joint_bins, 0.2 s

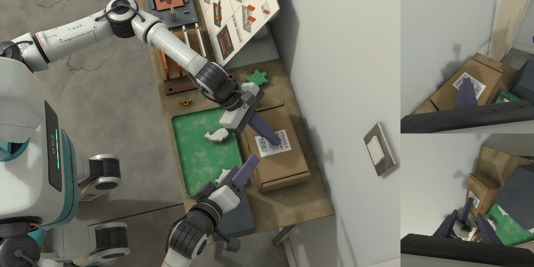R joints 62 47 -39 110 -105 62 117, 583 -112 982, 62 63 -47, -57 -6 -82, 60. L joints 90 20 -85 73 -105 49 19, 689 -27 887, 58 -48 -66, -64 -77 0, 0. Torso joints 203. Base. Camera 439 -408 2033, 5 35 -93, 99 -17 -1

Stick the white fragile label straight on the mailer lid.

128 129 128 129 128 128 128 119 130 131 128 136 125 130 134 0 128 128 128 128
